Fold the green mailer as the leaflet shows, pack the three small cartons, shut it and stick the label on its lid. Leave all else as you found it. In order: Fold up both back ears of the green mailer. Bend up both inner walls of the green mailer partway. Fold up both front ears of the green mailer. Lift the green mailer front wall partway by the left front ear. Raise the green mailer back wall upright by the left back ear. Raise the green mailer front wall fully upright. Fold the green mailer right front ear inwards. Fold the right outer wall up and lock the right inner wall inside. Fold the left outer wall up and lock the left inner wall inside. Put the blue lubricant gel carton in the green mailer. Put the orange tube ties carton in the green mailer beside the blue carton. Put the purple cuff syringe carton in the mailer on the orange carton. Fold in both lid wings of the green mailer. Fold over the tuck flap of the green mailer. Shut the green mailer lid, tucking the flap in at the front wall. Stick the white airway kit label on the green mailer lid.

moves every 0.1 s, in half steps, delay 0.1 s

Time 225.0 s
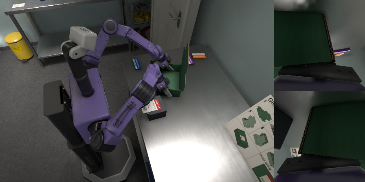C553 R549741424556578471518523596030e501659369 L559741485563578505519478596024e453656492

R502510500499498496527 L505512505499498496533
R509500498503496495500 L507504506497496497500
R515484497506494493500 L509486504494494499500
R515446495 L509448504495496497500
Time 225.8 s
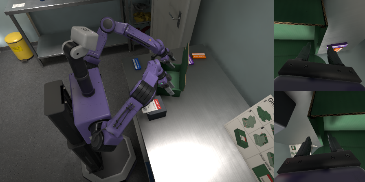C553 R551728424558577475516520597057e500652362 L560727486562578504518481597057e447654495

R424446454509490516500e483444414 L396478523509548523500
R407468442512488521500e486448400 L377506527512558527500
R397476438514488522500e487458394 L369514527512560529500
R394480435514490522500e485468394 L369516527511562531500
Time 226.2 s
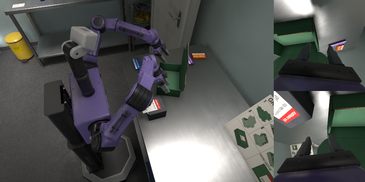C553 R539715416553583483509515598057e496641348 L543719490552585494544480587057e432659505

R400484436512490521500e486478400 L369516527513562532500
R434490456507494516500 L369516527513562532500
R468496478 L368518529513562532500e442566528
L369524534513562532500e449582527
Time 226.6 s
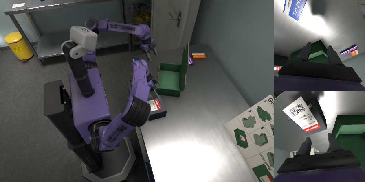C553 R521711405544590493501508600057e494636330 L519721495531594485577484562057e418669512

L375534537511558531500e455592525
L399560530511546525500e462580516
L428580520508532518500e469566509
L461568508506518512500
